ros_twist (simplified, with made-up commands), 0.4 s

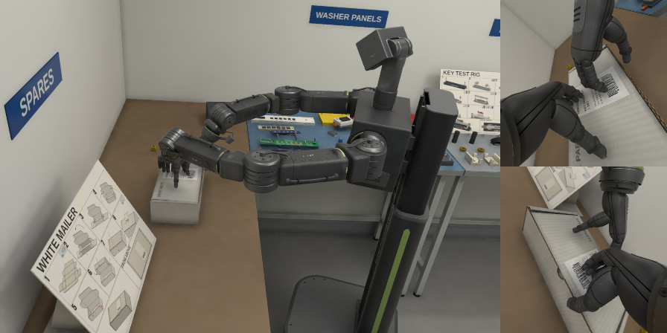R 598 138 895, -3 -3 -100, 73 68 -4, 52, tips 13 8 104, 17 75 105, 4 71 105, -11 71 102, -24 72 92. L 651 214 896, -1 2 -100, -55 84 2, 81, tips 13 10 103, 18 -90 104, 3 -90 105, -11 -90 102, -24 -88 86. Base. Camera 128 1381 1709, 19 -84 -51, -96 -27 8

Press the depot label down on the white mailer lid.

right_twist: {linear: {x: -0.035, y: -0.009, z: -0.001}, angular: {x: -0.01, y: 0.00, z: 0.00}}
right_gripper: {position: 0.049}
right_thumb: {thumb_x: 0.000, thumb_y: 0.000, thumb_z: 0.000}
right_index: {index_x: 0.001, index_y: -0.004, index_z: 0.001}
right_middle: {middle_x: -0.001, middle_y: 0.003, middle_z: 0.001}
right_ring: {ring_x: 0.000, ring_y: 0.000, ring_z: 0.000}
right_little: {little_x: 0.000, little_y: 0.000, little_z: 0.000}
left_twist: {linear: {x: 0.000, y: -0.001, z: 0.000}, angular: {x: 0.00, y: 0.00, z: 0.00}}
left_gripper: {position: 0.081}
left_thumb: {thumb_x: 0.000, thumb_y: 0.000, thumb_z: 0.000}
left_index: {index_x: 0.000, index_y: 0.000, index_z: 0.000}
left_middle: {middle_x: 0.000, middle_y: 0.000, middle_z: 0.000}
left_ring: {ring_x: 0.000, ring_y: 0.000, ring_z: 0.000}
left_little: {little_x: 0.000, little_y: 0.000, little_z: 0.000}
cmd_vel: {linear: {x: 0.000, y: 0.000}, angular: {z: 0.000}}
